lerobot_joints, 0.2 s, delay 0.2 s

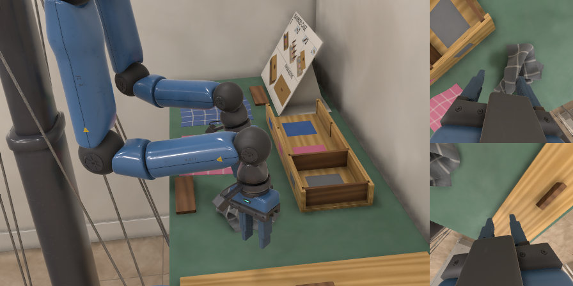R joints 16 -7 108 0 -102 -61, 380 -300 108, 0 0 -100, 71 -71 0, 36. L joints -39 0 98 -4 -84 -9, 409 -29 96, 22 -10 -97, -73 -68 -10, 72. Torso joints 805. Base. Camera 280 -1188 825, 3 88 -47, 100 -7 -7
{"right_j1.pos": 15.6, "right_j2.pos": -6.9, "right_j3.pos": 108.5, "right_j4.pos": -0.1, "right_j5.pos": -101.6, "right_j6.pos": -60.8, "right_grip.pos": 38, "left_j1.pos": -38.7, "left_j2.pos": 0.0, "left_j3.pos": 97.9, "left_j4.pos": -3.7, "left_j5.pos": -84.2, "left_j6.pos": -8.9, "left_grip.pos": 76, "t1.pos": 804.8, "forward.pos": 0.0, "left.pos": 0.0, "turn_left.pos": 0.0}

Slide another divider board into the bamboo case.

{"right_j1.pos": 15.6, "right_j2.pos": -6.9, "right_j3.pos": 108.5, "right_j4.pos": -0.1, "right_j5.pos": -101.6, "right_j6.pos": -60.8, "right_grip.pos": 38, "left_j1.pos": -41.7, "left_j2.pos": -5.9, "left_j3.pos": 104.5, "left_j4.pos": -1.7, "left_j5.pos": -90.1, "left_j6.pos": -21.9, "left_grip.pos": 76, "t1.pos": 804.8, "forward.pos": 0.1, "left.pos": 0.1, "turn_left.pos": 0.0}
